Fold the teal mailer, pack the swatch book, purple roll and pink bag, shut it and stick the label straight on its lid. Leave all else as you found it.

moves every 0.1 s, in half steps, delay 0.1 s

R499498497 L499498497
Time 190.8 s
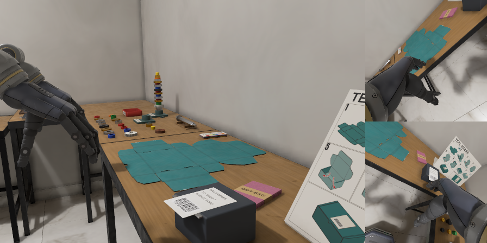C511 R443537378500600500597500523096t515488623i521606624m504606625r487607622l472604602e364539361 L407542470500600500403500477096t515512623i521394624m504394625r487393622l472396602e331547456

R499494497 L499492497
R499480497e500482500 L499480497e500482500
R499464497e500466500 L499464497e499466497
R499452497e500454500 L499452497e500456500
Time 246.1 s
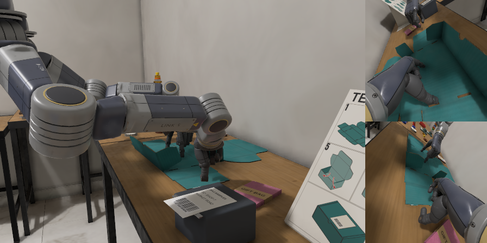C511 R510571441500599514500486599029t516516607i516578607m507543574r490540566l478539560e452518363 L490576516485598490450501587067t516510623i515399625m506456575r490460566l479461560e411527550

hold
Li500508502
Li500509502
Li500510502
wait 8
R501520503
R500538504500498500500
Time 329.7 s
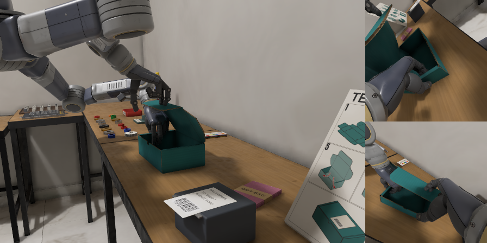C511 R473531485506598521589486542073t515503624i524590626m506592624r490540566l479539559e475475390 L471570523502600501456500590004t514466624i522448623m506447623r489456554l478458551e388532562

R560524529505498487500m501498501
R556516528504500491500i501503499m500504500
R545508522502500494500m499506500e503510508
R529504513i501503500m499505500e501498503
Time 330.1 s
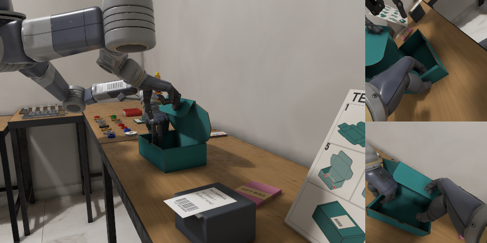C511 R484536491517595527587473542069t515503624i523589625m507585625r490540566l479539559e476480392 L471570523502600500455501589004t514466624i522447623m506447623r490456555l478458551e388533562

R515504506m500503500
hold
R506502502
hold
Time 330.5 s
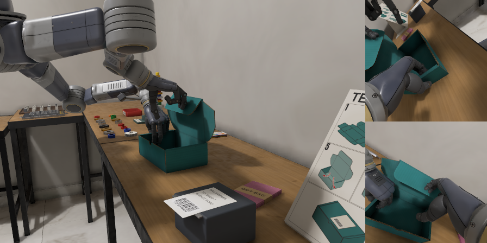C511 R487536492517595527586472542073t515503625i524592625m506590625r490540566l479539559e476480393 L471570523502600500455501589004t514466624i522447623m506447623r490456555l478458551e388533562

R509502504498498499500
R518504505498492499500i500499500
R518504505
hold
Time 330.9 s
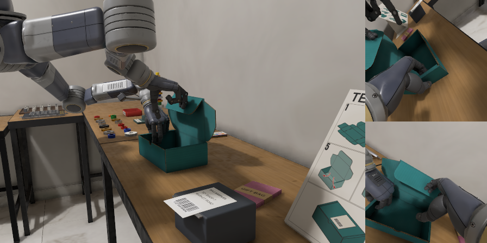C511 R488535493518595528585471543073t515503625i524592625m506590625r490540566l479539559e476480392 L471570523502600500455501589004t514466624i522447623m506447623r490456555l478458551e388533562

Rm500502501
R506502502500500500500
hold
R504504501m499503500 Lt504473490m499508496
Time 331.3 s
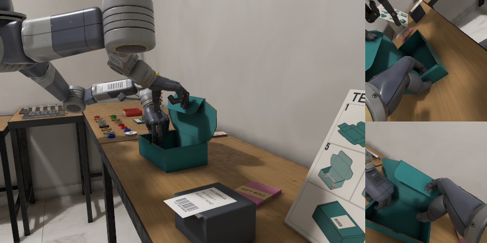C511 R489535493517594528584471545072t515503624i524591625m507589625r490540566l479539559e476480391 L471570523502600500455501589004t514466624i522447623m506447623r490456555l478458551e388533562

R487494489m499504500 L497516501t501487496i500504498m500504498
R465480474e491480477 L497506497499500502500t500501500i500499500m501500500r500500501e502494501
R450468457e486468469 L497504497t500502500i500498500m500498500r500500501
R442460444e479466454 L497504497t500503500i500497500m500497500r500500501
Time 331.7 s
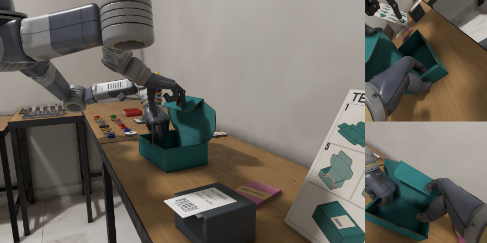C511 R484533489517594528584471545073t515503624i524591625m506592625r490540566l479539559e475478389 L471570523502600501455500590007t514468625i522446624m506446623r490456555l478458551e388532562

R452456424e464468426 Lt500503500i500496500m500496500r499500500
R469454407497496501500e442494394 L497502497t500508499i500489501m500489501r500502503l500500501
R505470401490488503500m501498500e420508373 L497480497t501515500i501481502m500482502r500502504l501502505
R544494407483476506500e408514382 L498450499t501515500i501481502m500481502r501502508l501501503
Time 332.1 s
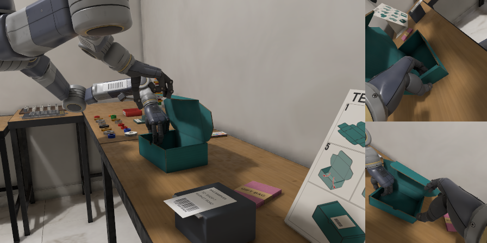C511 R477524475517595528584472546074t515503624i524591625m506593625r490540566l479539559e467473373 L471570523502600500455501589016t514472624i522440624m506440624r489457555l478458552e388532562

R569510419480468507500 L499426502i501487501m500486501r500501505l501502504
R578518429478466507500 L497416503500498500500r500501506l501501503
R582520435477464504500 L488420515500484500500r500501503l501501503
R582522437477464504500 L475434533499464502500r500500502
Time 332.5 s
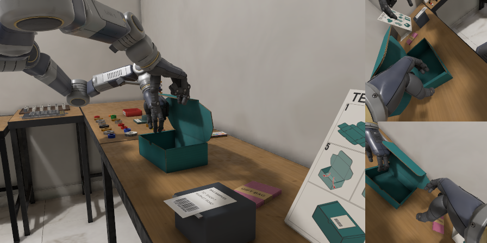C511 R492526454506599514571486569073t515503624i524591625m507591625r490540566l479539559e450472354 L471554523502600500453501588051t515486624i523421626m506420626r490460564l479461557e390527566

R571522442479468505500 L463446548499450502500r500500502l500500502e446492524
R552518453483472504500 L457456552500442500500e436496523
R533512470489480502500 L455462556500440500500
R514504486 L455466556499440502500
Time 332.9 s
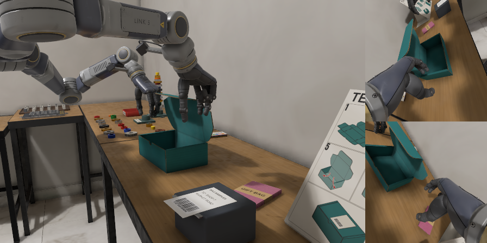C511 R506531443501600502555498584073t515503624i524591625m507591625r490540566l479539559e451476353 L463543534501600500423501564052t515487624i523420626m506420626r490460566l478461560e379525570

L455466556499440502500
L455466556501438503500
L459468551501444503500
L467474541499454502500e471486508
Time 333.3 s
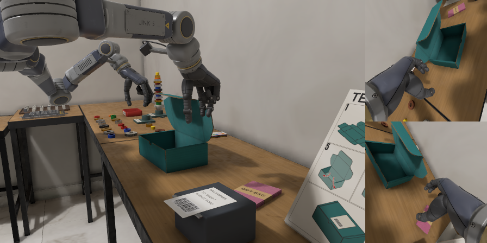C511 R508531442501600500553499585073t515503624i524591625m507591625r490540566l479539559e452478354 L453535546500600500403500523052t515487624i523420626m506420626r490460566l478461560e367526572

L479482528499468502500
L489492513
L497498503500498500500
hold
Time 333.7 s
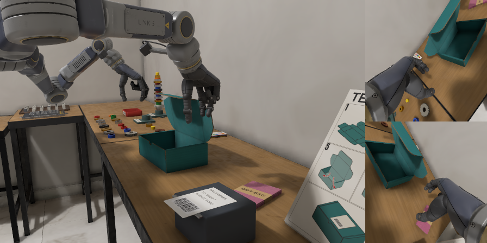C511 R508531442501600500553499585073t515503624i524591625m507591625r490540566l479539559e452478354 L449532551499600500400499504052t515487624i523420626m506420626r490460566l478461560e363524573

R498500499
hold
hold
R499498497 L496498500
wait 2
R496500499 L498500499
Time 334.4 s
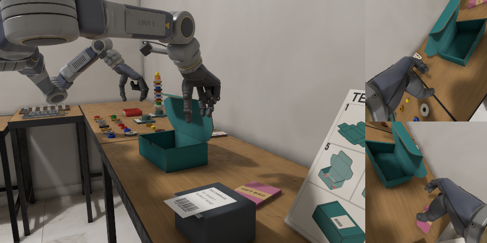C511 R508531441501600500553499585073t515503624i524591625m507591625r490540566l479539559e452478354 L449532551499600500400499504052t515487624i523420626m506420626r490460566l478461560e362524573

hold
L496498499
L480488484
L457476467
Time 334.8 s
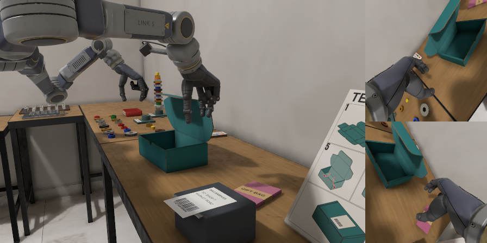C511 R508531441501600500553499585073t515503624i524591625m507591625r490540566l479539559e452478353 L449532551499600500400499504052t515487624i523420626m506420626r490460566l478461560e362524573

R498498499 L437466452
L427460444500502500500
L437466451e490482509
L454476463499502502500e494480511
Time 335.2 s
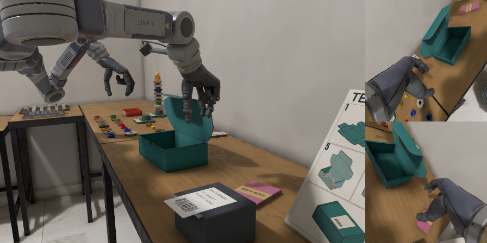C511 R507531441501600500553499585073t515503624i524591625m507591625r490540566l479539559e452478353 L436524540500600500400500505052t515487624i523420626m506420626r490460566l478461560e359523573

L474486479
hold
hold
hold
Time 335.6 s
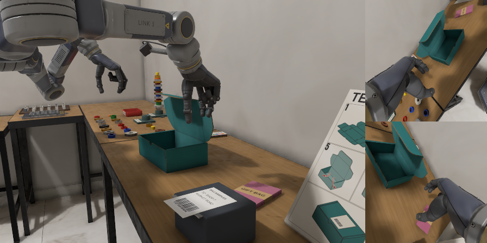C511 R508531441501600500553499585073t515503624i524591625m507591625r490540566l479539559e452478353 L431522537499600500400499506052t515487624i523420626m506420626r490460566l478461560e358520575

hold
B500504494
B500511481
B500518466
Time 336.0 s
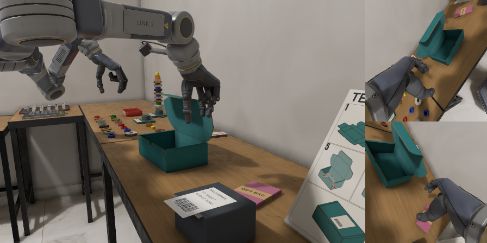C511 R507531440501600500554499584073t515503624i524591625m507591625r490540566l479539559e451478353 L432522536499600500400499507052t515487624i523420626m506420626r490460566l478461560e359520575

B500525453
B500532443
L497500503 B500536435
B501538430
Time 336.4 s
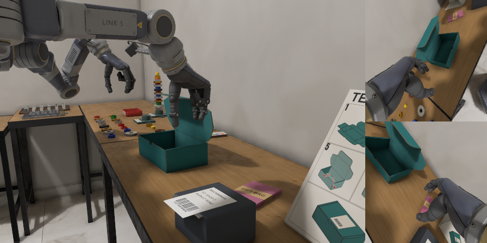C511 R500531430501600500566499575073t515503624i524591625m507591625r490540566l479539559e433478353 L440522536499600500403499522052t515487624i523420626m506420626r490460566l478461560e371520585

B501539428
B501538429
B501536434
B501532442
